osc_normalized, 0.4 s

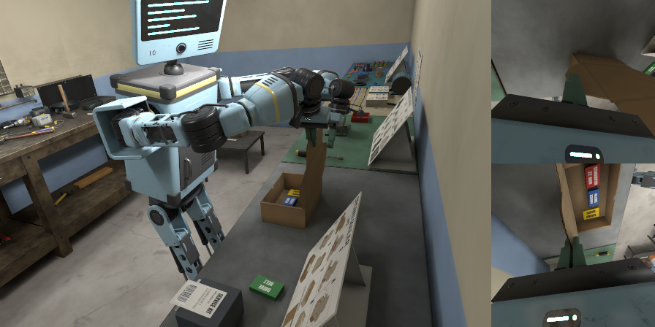R 537 -37 1162, 0 31 -95, -100 1 1, 2. L 554 172 1069, -12 -30 -95, 0 -95 30, 0. Base. Camera 768 -970 1548, -41 81 -42, 91 41 -9

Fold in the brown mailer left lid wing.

[0.001, -0.001, -0.038, 0.000, 0.000, 0.000, 1.00, -0.086, -0.005, 0.000, 0.018, -0.060, 0.013, 1.00, 0.000, 0.000, 0.000]
